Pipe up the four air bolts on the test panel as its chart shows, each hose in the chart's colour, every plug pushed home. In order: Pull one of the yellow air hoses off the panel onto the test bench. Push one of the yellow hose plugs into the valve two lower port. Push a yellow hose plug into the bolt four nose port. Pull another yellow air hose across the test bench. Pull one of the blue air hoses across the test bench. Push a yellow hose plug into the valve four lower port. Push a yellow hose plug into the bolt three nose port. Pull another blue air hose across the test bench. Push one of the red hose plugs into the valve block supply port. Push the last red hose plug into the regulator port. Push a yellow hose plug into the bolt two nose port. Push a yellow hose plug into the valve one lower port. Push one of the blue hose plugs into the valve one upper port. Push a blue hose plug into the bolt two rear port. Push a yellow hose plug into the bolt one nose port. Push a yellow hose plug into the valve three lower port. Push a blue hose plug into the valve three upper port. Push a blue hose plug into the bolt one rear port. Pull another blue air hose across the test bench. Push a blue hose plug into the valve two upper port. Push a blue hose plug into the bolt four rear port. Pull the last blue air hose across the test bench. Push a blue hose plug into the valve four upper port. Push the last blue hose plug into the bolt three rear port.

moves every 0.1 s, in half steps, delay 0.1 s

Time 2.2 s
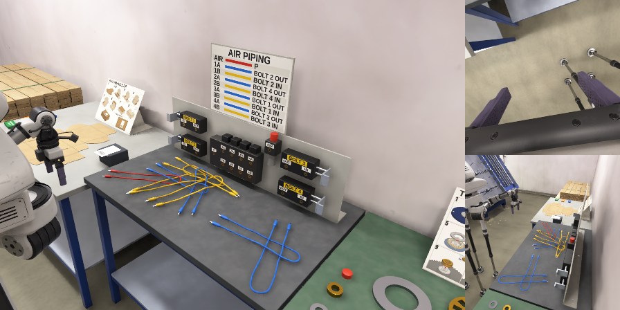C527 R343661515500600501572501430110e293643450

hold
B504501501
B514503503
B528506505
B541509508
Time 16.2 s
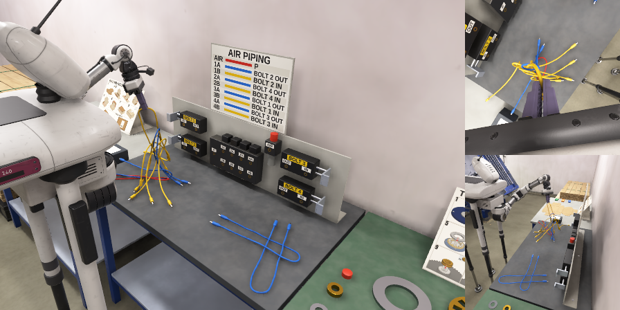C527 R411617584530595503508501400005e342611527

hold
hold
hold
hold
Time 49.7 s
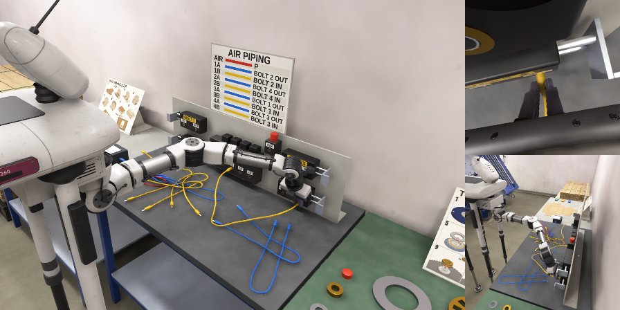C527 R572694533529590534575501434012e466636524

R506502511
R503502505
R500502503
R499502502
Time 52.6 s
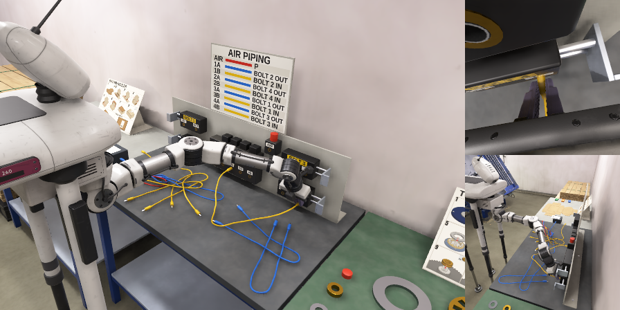C527 R573693534533587537575500434012e464635526

R503500505
R506500508
R509500514
R512500516
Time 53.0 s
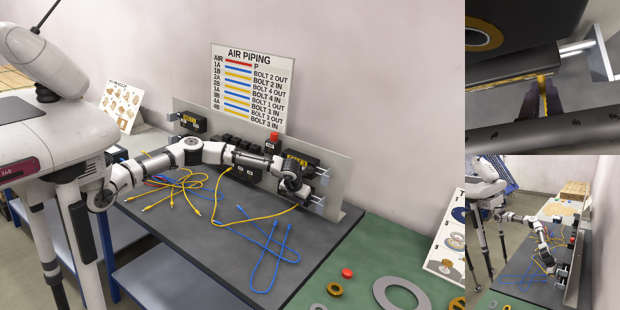C527 R573693534532587537575500434012e465636525

hold
hold
R508500512
R506500508
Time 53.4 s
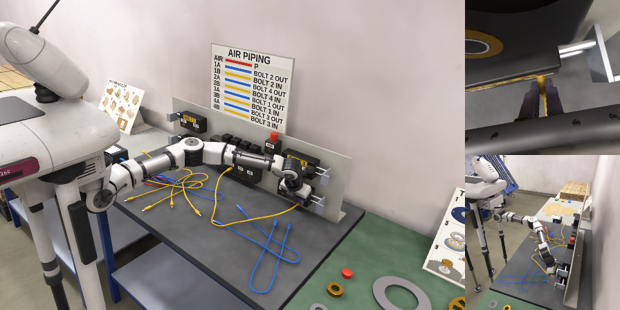C527 R573693534531588536575500434012e465636525

R502500504
R499500502
hold
R499500502
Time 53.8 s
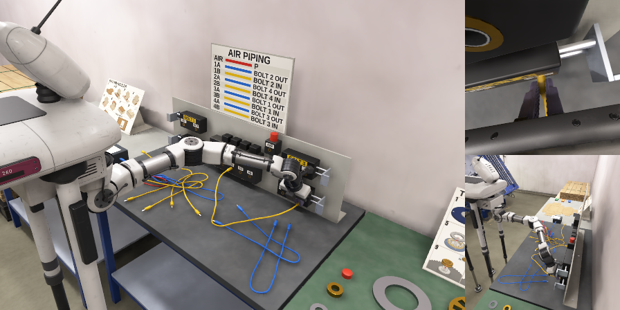C527 R573693534533587537575500434012e464636526

hold
hold
R500500500502498501511
hold
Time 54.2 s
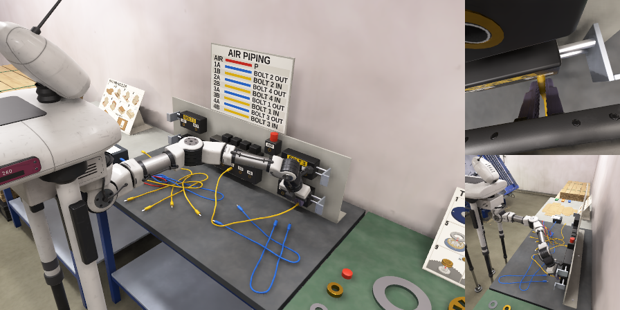C527 R573693534533587537575499434012e464636526

R499500502500500500500
hold
hold
R500500497
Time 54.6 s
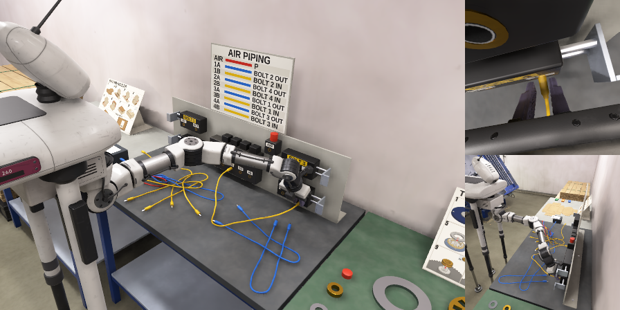C527 R573693534533587538575500434023e464636526

R498494496
R495486493e496482502
R488474489
R476458485500498500500
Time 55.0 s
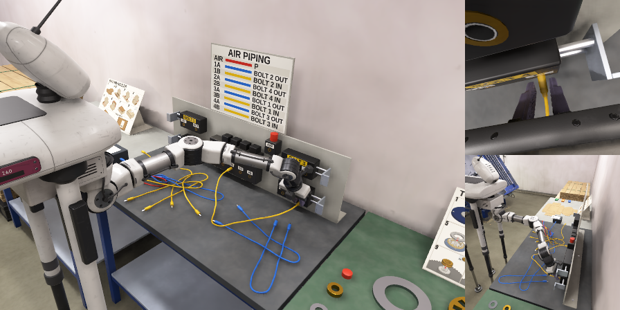C527 R572692533533587538575500434023e464634526

R455454485499494502500
R430458489497488503500
R405468497495482503500e441464544
R387474502495476503500e427462548
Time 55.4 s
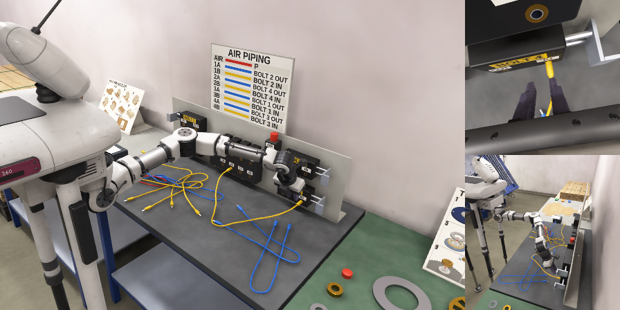C527 R563683530531587538578500438023e457628532

R378480513495474503500e421472548
R380484522493472505500e419480544
R386486539493472505500e419482538
R393492558492470506500e417488534
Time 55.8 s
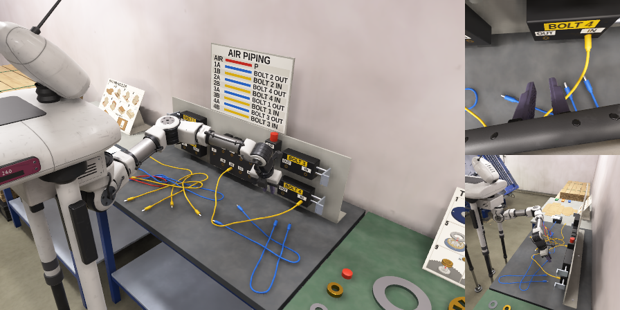C527 R538678533522589540588499453023e440621542

R397496572490468505500e414494531
R401500580492466503500e415498527
R401500583492466503500e415498521
R404500583492468503500e416500517
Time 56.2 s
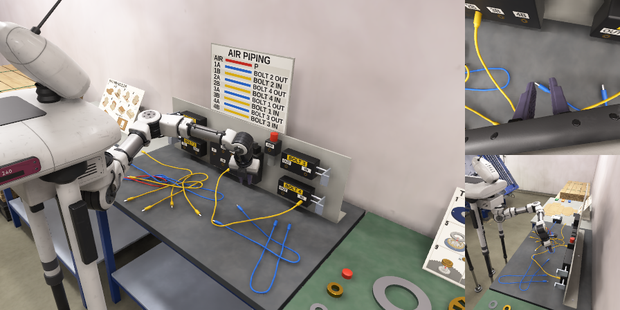C527 R515677547511592538597499475023e422619549

R404498583493468502503e417502513
R403500580492468501500e418502508
R403504580492468501500e421508505
R405508579492468501500e426510502
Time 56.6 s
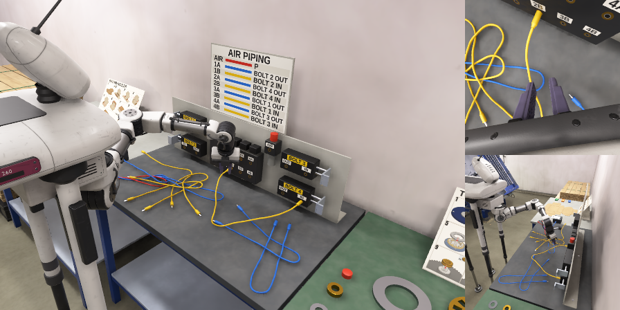C527 R494677565501594534600499499023e403620552

R407520576492468501500e433516500
R411534571493470499500e438520499
R420540576494472500500e449522498
R429532587494472500500e469522499
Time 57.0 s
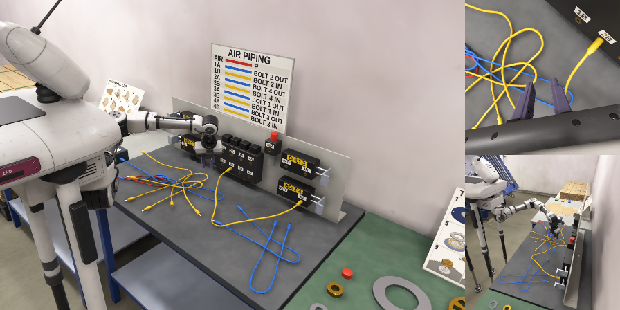C527 R474681582494596527597500522026e388623552

R440520599494472498500e482520500
R446512607494472498500e500518503
R453514600494476498500e512518505
R463526579497480497500
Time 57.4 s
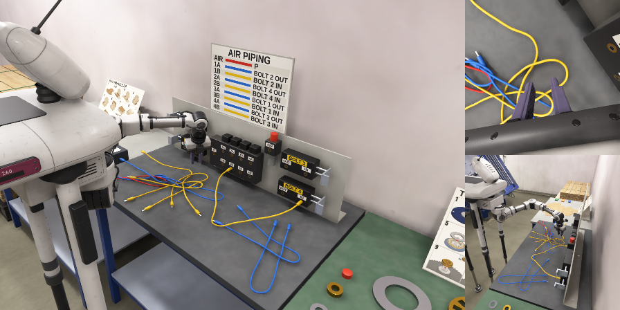C527 R460686603490597521591500542026e384628552

R475532553498488499500
R489532528500496500500
R496522510
hold
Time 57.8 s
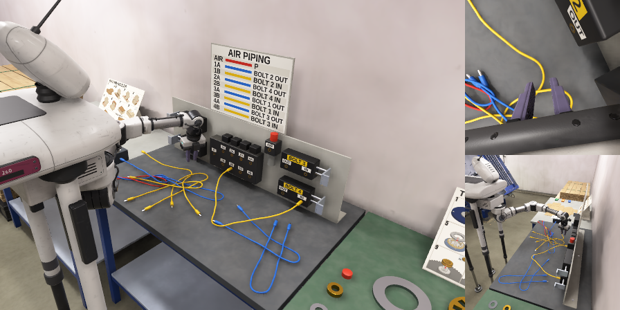C527 R454692615490598517586500551026e386633553

hold
hold
hold
R500508500
R500518500
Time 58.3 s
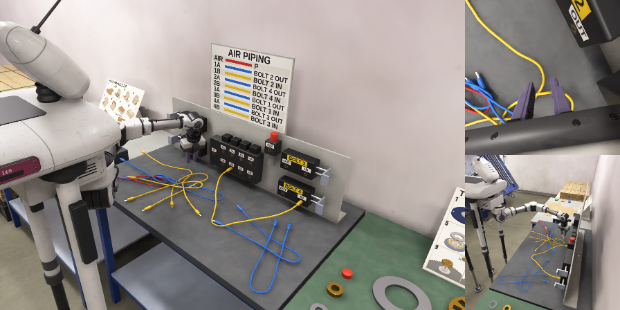C527 R454694615490598518586500551026e386633553

R501534498
R501544498e500514500
R500546500e500516500
R499540502502498501500
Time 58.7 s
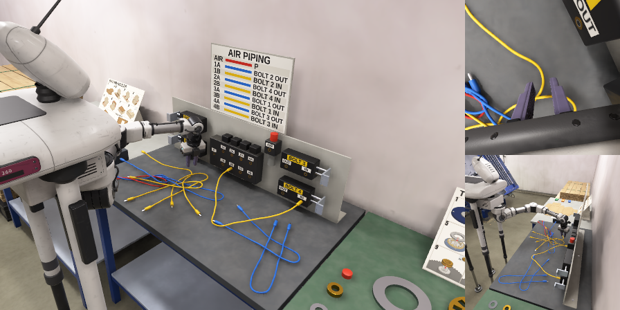C527 R454700615490598518586500551026e386636553

R497534503
R497526503500500500500
R497518503
R499510502
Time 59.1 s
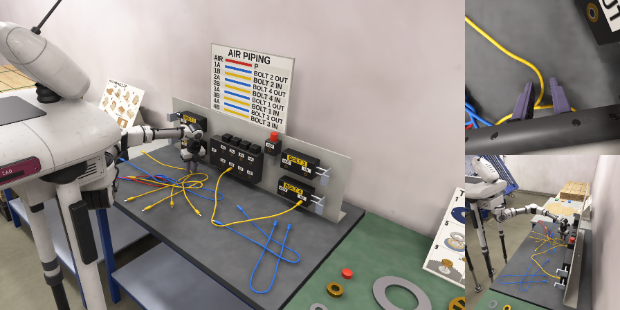C527 R454708616489598518586500552026e387640553

R499504502
R500504500500500500474
hold
hold
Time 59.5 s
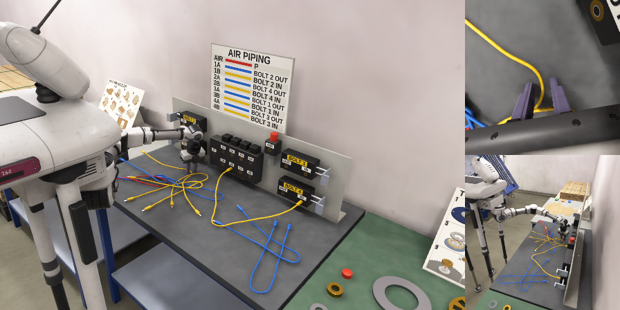C527 R453709616489598518586500552026e387641553

hold
hold
hold
hold
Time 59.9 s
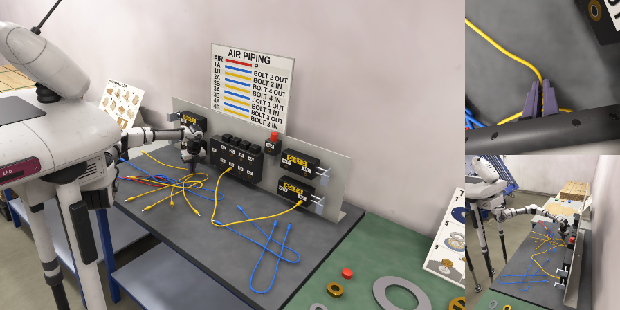C527 R454709616489598518586500551005e387641553

hold
R496494502
R493484505
R492464509
R489450509500502500500
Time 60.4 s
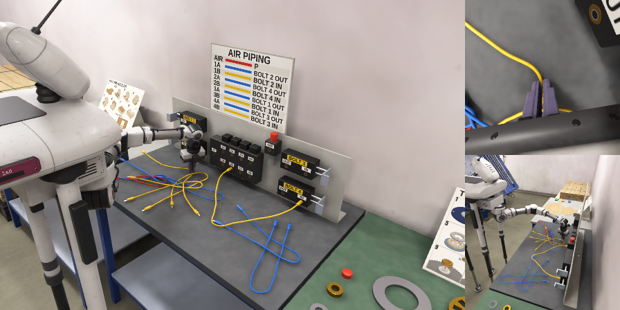C527 R453707617489598518586500551005e387640553

R485438511e490464496
R480430511502504501500e490458496
R474420512502506501500e484456494
R471416509502506501500e477458490
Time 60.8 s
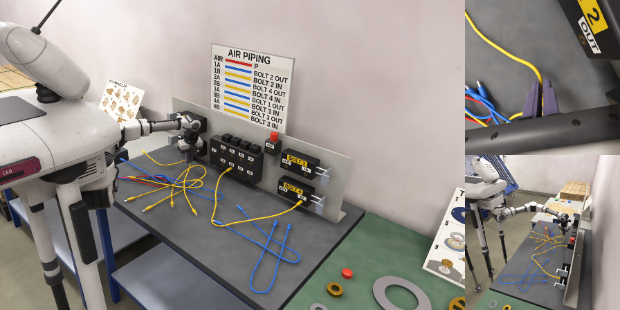C527 R450695619489598519587500550005e385633553

R465412509503506500500e477454490
R465412507502508501500
R466408502503510503500
R467406495503510503500
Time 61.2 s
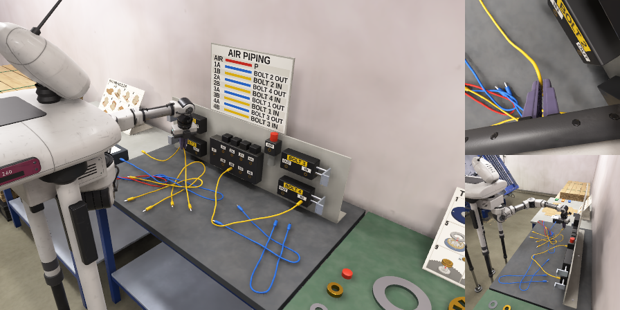C527 R443676621490597521589500545005e379624550

R465406485503512503500e464452477
R464404477504516501500e461446474
R467402471504518501500e461448471
R468402470504518501500e465454470
